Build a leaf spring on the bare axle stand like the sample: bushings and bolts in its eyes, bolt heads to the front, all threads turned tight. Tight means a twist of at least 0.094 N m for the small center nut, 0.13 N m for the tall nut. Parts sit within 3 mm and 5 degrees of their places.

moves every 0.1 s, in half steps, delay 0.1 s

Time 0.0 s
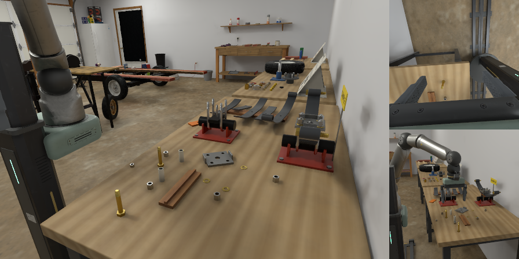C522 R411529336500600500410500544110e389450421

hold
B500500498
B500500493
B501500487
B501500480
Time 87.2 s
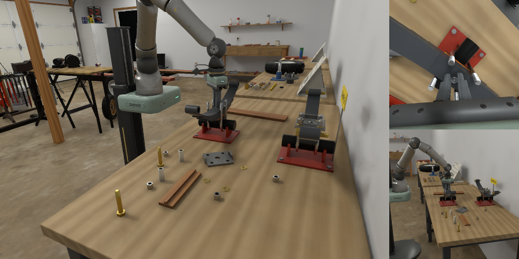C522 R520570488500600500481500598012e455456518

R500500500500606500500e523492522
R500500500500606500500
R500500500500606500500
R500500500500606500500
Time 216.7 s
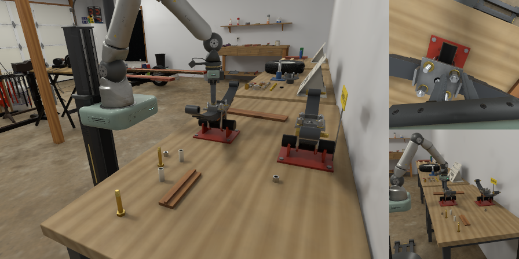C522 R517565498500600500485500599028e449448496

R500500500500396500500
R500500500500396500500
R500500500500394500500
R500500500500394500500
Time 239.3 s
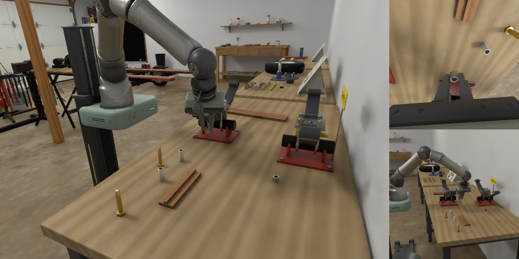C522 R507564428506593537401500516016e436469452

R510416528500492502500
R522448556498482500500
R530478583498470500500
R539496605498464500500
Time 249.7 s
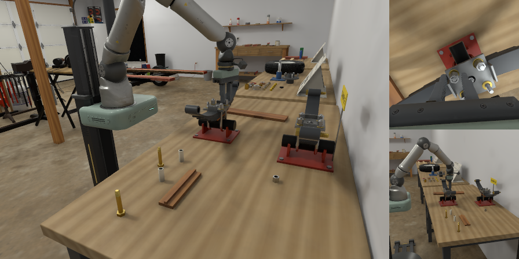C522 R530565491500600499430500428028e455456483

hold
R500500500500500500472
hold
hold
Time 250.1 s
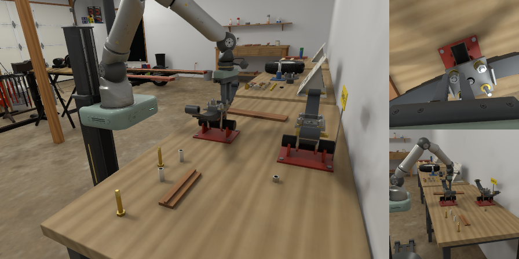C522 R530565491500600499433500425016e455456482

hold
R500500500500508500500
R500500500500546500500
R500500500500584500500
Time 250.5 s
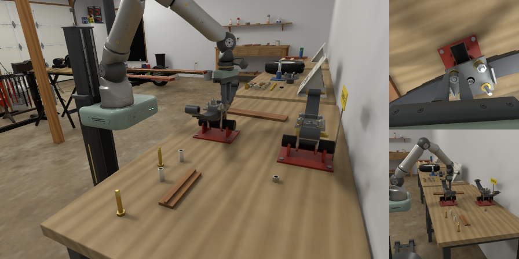C522 R530565491500600499428500430016e455456483

R500500500500602500500
R500500500500606500500
R500500500500606500500
R500500500500606500500
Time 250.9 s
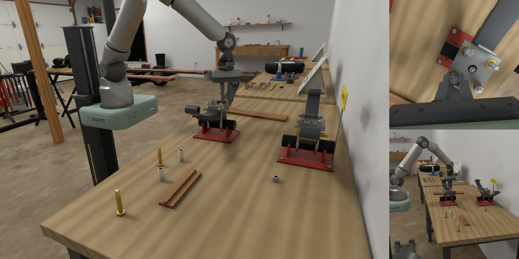C522 R530565491500600499400500510016e457454491

R500500500500606500500
R500500500500604500500
R500500500500604500500
R500500500500606500500
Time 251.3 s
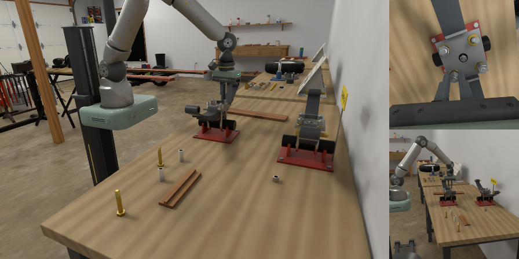C522 R530565491500600500438500578016e458453497

R500500500500606500500
R500500500500606500500
R500500500500606500500
R500500502500606500500
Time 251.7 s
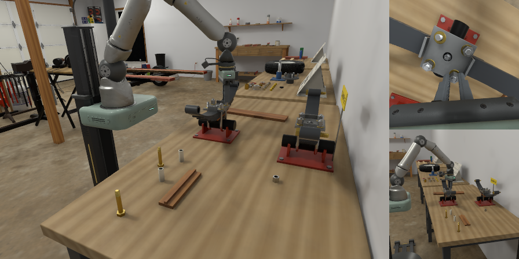C522 R530565491499600500514500599016e459452503

R500500502500606500500
R500500502500604500500
R500500500500604500500
R500500502500606500500
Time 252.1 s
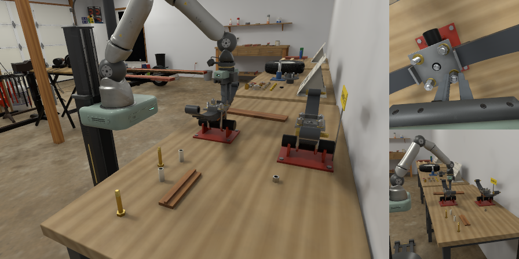C522 R530565491500600501581500559016e460452509

R500500502500606500500
R500500502500606500500
R500500502500606500500
R500500502500606500500
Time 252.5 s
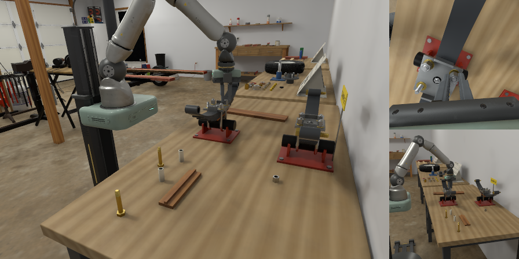C522 R530565491500600501600500492016e461452513

R500500500500606500500
R500500500500604500500
R500500500500604500500
R500500500500598500500
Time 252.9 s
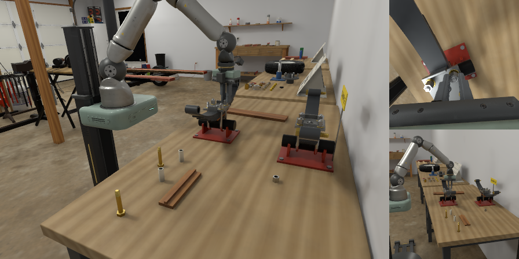C522 R530566491500600500564500423016e463453519

R502500500500562500500
R502500500500522500500
hold
hold
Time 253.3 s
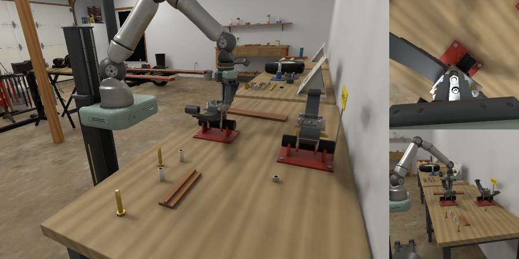C522 R530566491500600500530500405016e464454523

R500500500500498500512
hold
hold
R500500500
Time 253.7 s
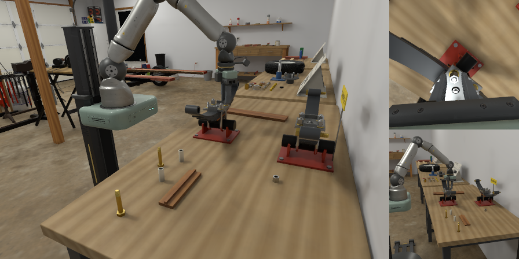C522 R530566491500600500531500405028e464454523

R500500500500492500500
R500500500500456500500
R500500500500416500500
R500500500500398500500
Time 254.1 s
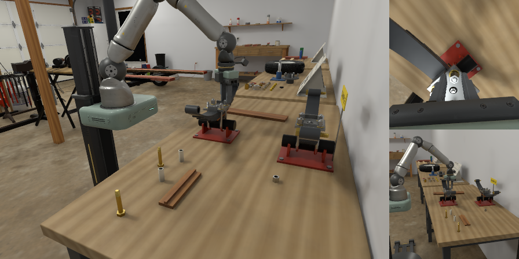C522 R530566492500600500560500420028e463453521

R500500500500394500500
R500500500500394500500
R500500500500394500500
R500500500500394500500
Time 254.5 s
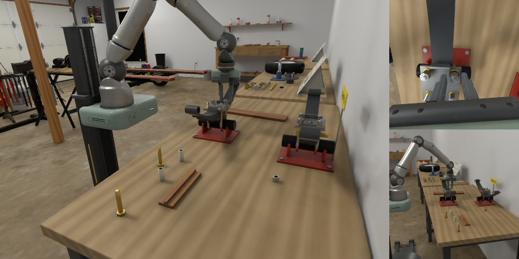C522 R530566492500600500598500478028e462453516

R500498500500394500500
R500498500500394500500
R500500500500396500500
R500502500500396500500
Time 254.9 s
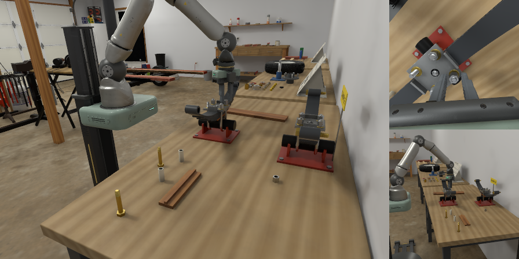C522 R530565492500600500577500563028e460452508

R500500500500394500500
R498500500500394502500
R500500500500394502500
R500500500500394500500
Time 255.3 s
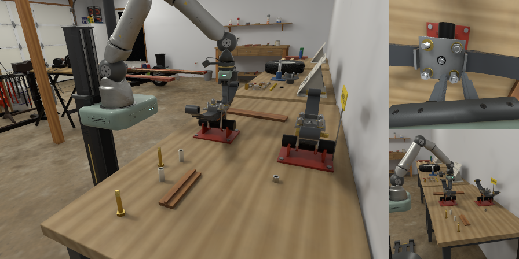C522 R530565492499600500508500600028e459452503

R500500498500394500500
R500500498500394500500
R500500500500396500500
R498500500500396500500
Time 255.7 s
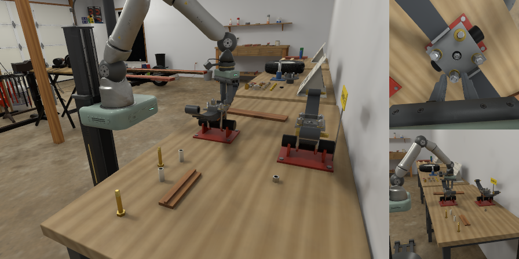C522 R530565491500600499434500575028e458453497

R500500500500394500500e494506463
R500500500500394500500
R500500500500394500500
R500500500500394500500
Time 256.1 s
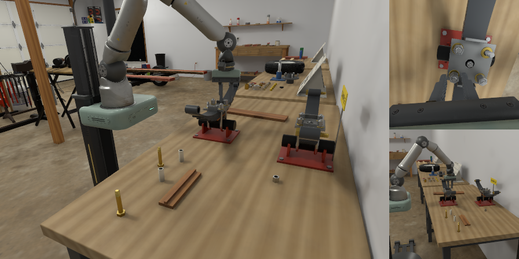C522 R530565491500600499401500514028e457454491

R500500500500396500500
R500500500500396500500
R502500500500402500500
R500500500500438500500
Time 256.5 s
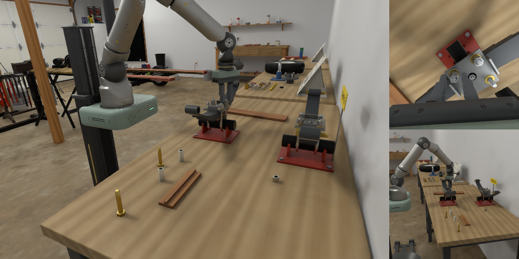C522 R530565492500600499421500439028e455456484

R500500500
hold
R502500500500500500472
R500500500
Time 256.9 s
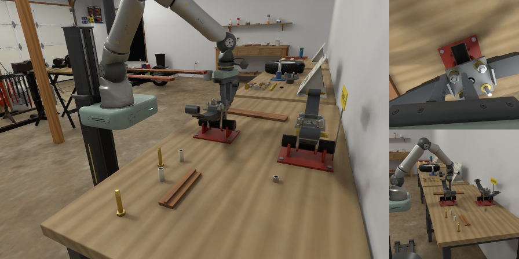C522 R530565491501600499433500426028e455457481

hold
hold
R500500502500508500500
R500500502500546500500
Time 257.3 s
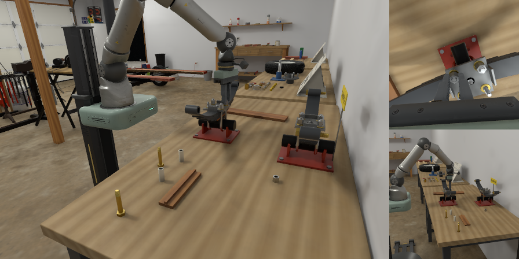C522 R530565491501600499432500427016e455457482

R500500502500584500500
R500500502500602500500
R500500502500606500500
R500500502500606500500
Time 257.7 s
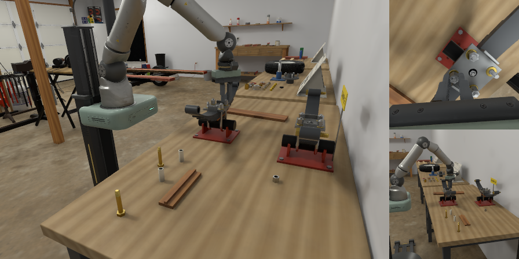C522 R530565491500600499401500489016e456454488

R500500502500606500500
R500500502500606500500
R500500502500606500500
R500500502500606500500
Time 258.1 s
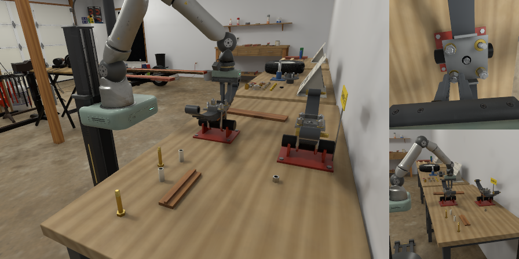C522 R530565491499600499417500556016e457453493

R500500502500606500500
R500500502500606500500
R500500502500606498500
R500500502500606498500
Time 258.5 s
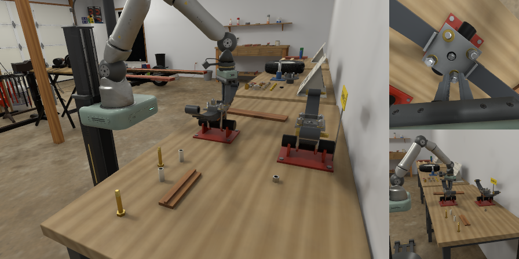C522 R530565491499600500484500599016e459452500

R500500500500606500500
R502500500500606500500
R502500500500606500500
R502500500500606500500
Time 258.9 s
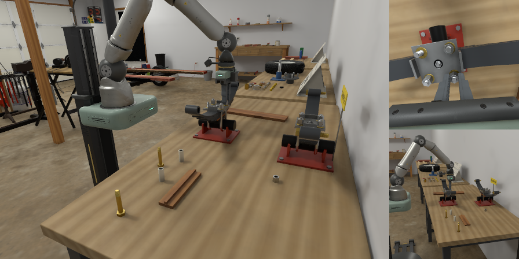C522 R530565491500600500560500580016e460452505

R500500500500606500500
R500500500500606500500
R500500500500604500500
R500500500500606500500
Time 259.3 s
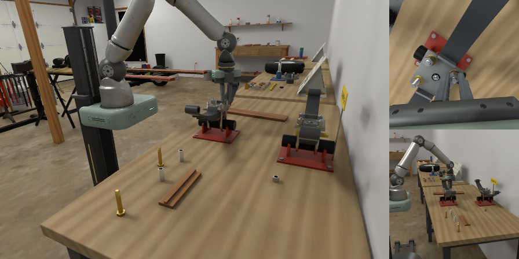C522 R530566492500600501600500502016e461452513

R500500500500606500500
R500500500500606500500
R500500500500606500500
R500500500500606500500
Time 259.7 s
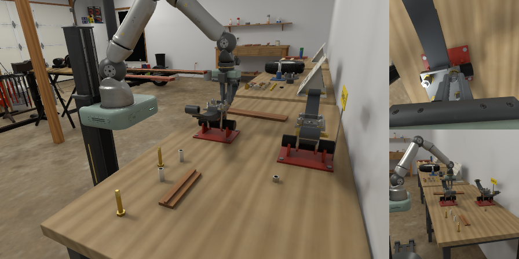C522 R530566492500600501577500437016e462453517

R500500500500598500500
R500500500500560500500
R500500500500520500500
hold
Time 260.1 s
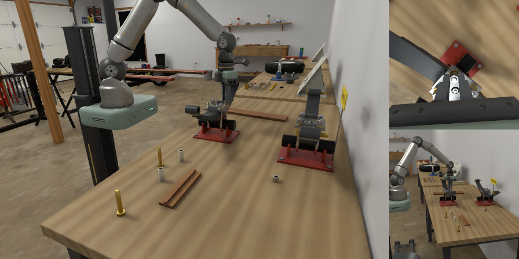C522 R530566491501600501531500405016e464454523

hold
R500500500500500500512
hold
hold
hold
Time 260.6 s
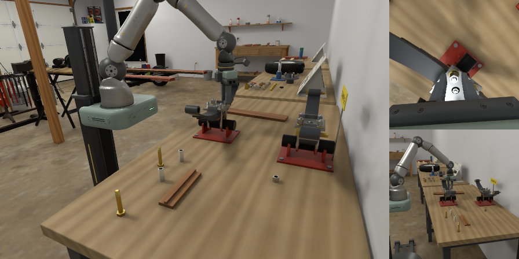C522 R530566491501600500531500405028e464454523

R500500500500476500500
R500500500500432500500
R500500500498404500500
R500500500500396500500
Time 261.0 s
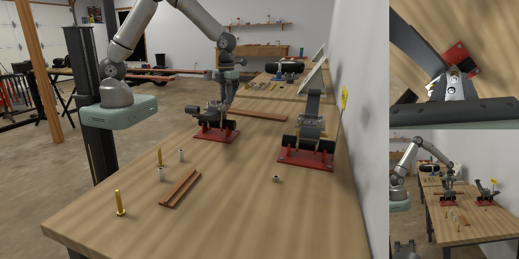C522 R530566491501600500560500420028e463453521

R500500500500394500500
R500500498500394500500
R500498500500394500500
R500498500500394500500
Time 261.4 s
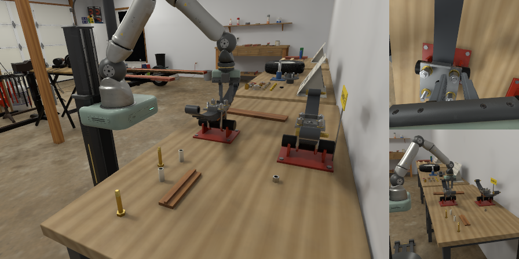C522 R530566492500600500599500488028e462452515

R500500500500396500500
R500500502500394500500
R500500500500394500500
R498500500500394500500
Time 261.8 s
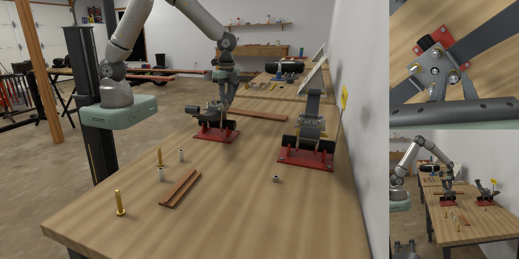C522 R530565492500600500570500571028e460452507

R500500500500394500500
R500500500500394500500
R500500500500396502500
R500500500500396502500
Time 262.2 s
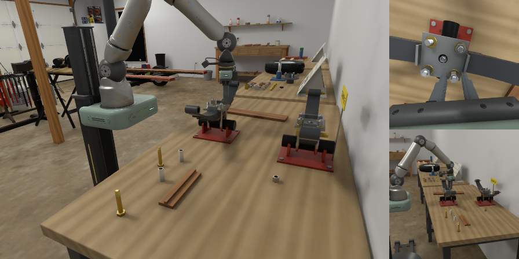C522 R530565492499600500498500600028e459452501

R500500500500394500500
R498500500500394500500
R500500500500394500500
R500500500500394500500
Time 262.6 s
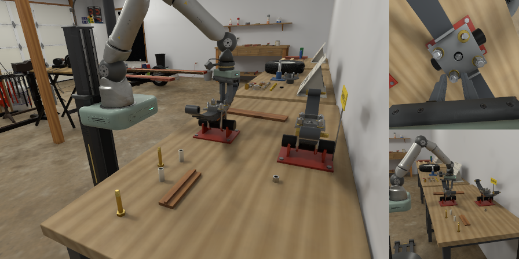C522 R530565492499600499433500575028e458453497

R500500500500394500500
R500500500500396500500
R500500500500396500500
R500500500500394500500
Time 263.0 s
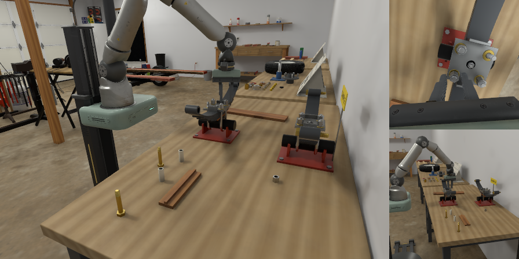C522 R530565492500600499400500504028e457454491

R500500500500394500500
R500500498500394500500
R500500500500418500500
R500500500500462500500
